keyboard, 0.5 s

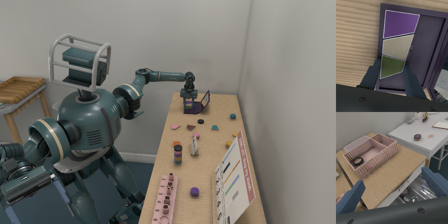R -329 559 439, 64 46 -61, -69 0 -72, 110. L 135 808 1490, 0 100 0, 97 0 -23, 42. Base. Camera 831, 0 50 87, 100 1 0

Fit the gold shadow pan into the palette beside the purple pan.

L> r6 z15
